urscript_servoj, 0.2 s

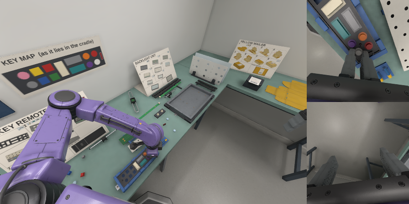R joints 149 73 46 95 -29 -128 62, 461 -450 1164, 0 0 -100, 0 100 0, 94. L joints 93 36 66 125 -77 -84 39, 348 81 892, 0 0 -100, 97 26 0, 15. Torso joints 802. Base. Head 14 46. Camera 128 20 1520, 68 17 -72, 25 -97 0
servoj([2.5950, 1.2798, 0.8040, 1.6501, -0.4975, -2.2324, 1.0859]) # right
rq_move(0) # right
servoj([1.6212, 0.6262, 1.1529, 2.1801, -1.3475, -1.4620, 0.6892]) # left
rq_move(213) # left
set_torso([0.802])
set_base([0.000, 0.000, 0.0000])
set_head([0.2483, 0.7982])

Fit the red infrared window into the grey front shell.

servoj([1.6535, 0.6325, 1.1634, 2.1962, -1.3072, -1.4764, 0.6923]) # left
set_base([0.000, 0.000, 0.0001])
